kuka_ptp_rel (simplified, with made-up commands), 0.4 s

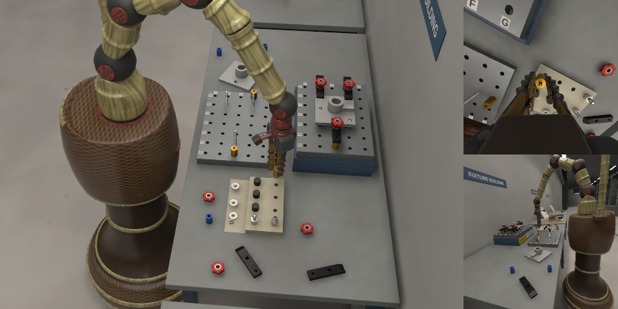R joints 14 20 35 94 0 31 -44, 551 -131 92, 0 0 -100, 49 -87 0, 22. Torso joints 269. Base. Camera 494 -1280 1427, -5 67 -74, 100 8 0

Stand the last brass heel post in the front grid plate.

PTP_REL {A1 -10.33, A2 -5.99, A3 0.71, A4 5.62, A5 0.01, A6 -0.35, A7 10.33}
GRIP(13.3)
